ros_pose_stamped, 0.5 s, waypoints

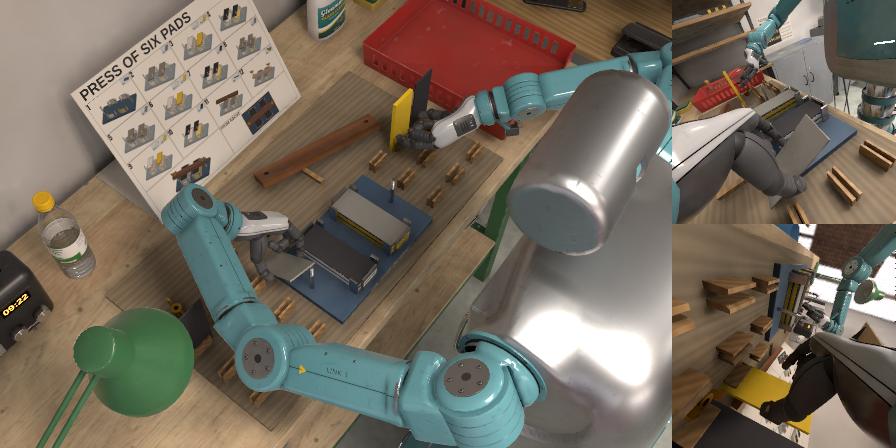R 476 -258 990, 88 0 -47, 0 100 0, 38, tips 16 10 124, 15 83 125, 6 43 74. L 484 122 964, -38 5 -92, 16 99 -2, 35, tips 15 -12 125, 15 -80 125, 7 -44 74. Base. Camera -11 597 2107, 35 -43 -83, -79 -62 0
right_pose: {position: {x: 0.4758, y: -0.2585, z: 0.9900}, orientation: {x: 0.000, y: 0.858, z: -0.001, w: 0.514}}
right_gripper: {position: 0.0385}
right_thumb: {thumb_x: 0.0157, thumb_y: 0.0098, thumb_z: 0.1241}
right_index: {index_x: 0.0151, index_y: 0.0832, index_z: 0.1251}
right_middle: {middle_x: 0.0062, middle_y: 0.0434, middle_z: 0.0738}
left_pose: {position: {x: 0.4837, y: 0.1224, z: 0.9640}, orientation: {x: -0.082, y: -0.977, z: -0.007, w: 0.194}}
left_gripper: {position: 0.0349}
left_thumb: {thumb_x: 0.0147, thumb_y: -0.0119, thumb_z: 0.1246}
left_index: {index_x: 0.0151, index_y: -0.0799, index_z: 0.1253}
left_middle: {middle_x: 0.0066, middle_y: -0.0437, middle_z: 0.0740}
base: {forward: 0.0000, left: 0.0000, turn_left: 0.000}

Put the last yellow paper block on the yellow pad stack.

right_pose: {position: {x: 0.4758, y: -0.2585, z: 0.9900}, orientation: {x: 0.000, y: 0.858, z: -0.002, w: 0.514}}
right_gripper: {position: 0.0384}
right_thumb: {thumb_x: 0.0157, thumb_y: 0.0093, thumb_z: 0.1241}
right_index: {index_x: 0.0151, index_y: 0.0825, index_z: 0.1251}
right_middle: {middle_x: 0.0062, middle_y: 0.0434, middle_z: 0.0739}
left_pose: {position: {x: 0.4841, y: 0.1218, z: 0.9646}, orientation: {x: -0.082, y: -0.977, z: -0.008, w: 0.194}}
left_gripper: {position: 0.0184}
left_thumb: {thumb_x: 0.0148, thumb_y: -0.0184, thumb_z: 0.1236}
left_index: {index_x: 0.0155, index_y: -0.0741, index_z: 0.1253}
left_middle: {middle_x: 0.0067, middle_y: -0.0437, middle_z: 0.0684}
base: {forward: -0.0001, left: 0.0000, turn_left: 0.000}
